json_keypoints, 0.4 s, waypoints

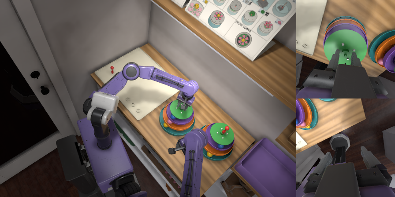R 371 -206 366, 0 0 -100, 0 -100 0, 94. L 586 106 192, 1 0 -100, 54 -84 1, 38. Base. Camera 5 -383 1367, 29 45 -84, 90 -43 8
{"right": {"points": [370.9, -206.5, 485.7, 370.9, -149.4, 365.7, 370.9, -263.4, 365.6]}, "left": {"points": [584.8, 105.6, 312.4, 602.0, 81.2, 192.5, 570.4, 130.3, 192.2]}, "base": [0.0, 0.0, 0.000]}

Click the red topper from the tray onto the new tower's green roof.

{"right": {"points": [370.5, -206.5, 485.8, 370.5, -149.4, 365.9, 370.5, -263.4, 365.7]}, "left": {"points": [563.3, 149.3, 341.4, 581.6, 123.0, 221.6, 548.3, 175.8, 221.2]}}
